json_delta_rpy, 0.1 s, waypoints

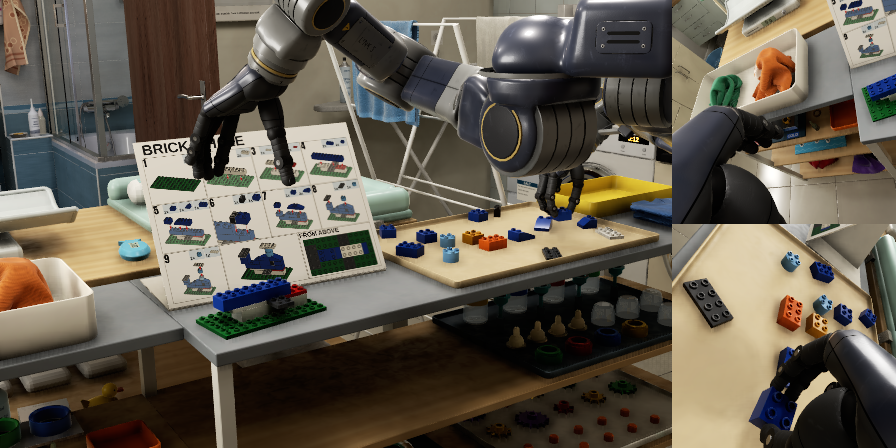R 331 -558 64, 0 0 -100, 57 82 0, 27, tips 15 26 124, 23 68 125, 6 68 125, -10 40 65, -22 39 58. L 400 332 292, 0 0 -100, -100 0 0, 96, tips 15 12 123, 21 -106 124, 4 -106 125, -13 -107 122, -28 -104 102. Base. Camera -277 1101 487, 56 -79 -25, -82 -58 -3

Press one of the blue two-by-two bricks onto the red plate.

{"right": {"position": {"x": 16.1, "y": 44.3, "z": 14.1}, "rotation": {"roll": 0.5, "pitch": -0.1, "yaw": 0.6}, "grip": 0.12, "thumb": {"thumb_x": 3.0, "thumb_y": 33.0, "thumb_z": -13.0}, "index": {"index_x": -1.6, "index_y": -16.1, "index_z": -5.9}, "middle": {"middle_x": -0.6, "middle_y": -16.2, "middle_z": -6.9}, "ring": {"ring_x": 0.0, "ring_y": 0.0, "ring_z": -3.0}, "little": {"little_x": 0.2, "little_y": 0.0, "little_z": -1.9}}, "left": {"position": {"x": 0.2, "y": 1.2, "z": -0.6}, "rotation": {"roll": -0.1, "pitch": 0.0, "yaw": 0.0}}, "base": {"forward": -0.1, "left": 0.1, "turn_left": 0.0}}
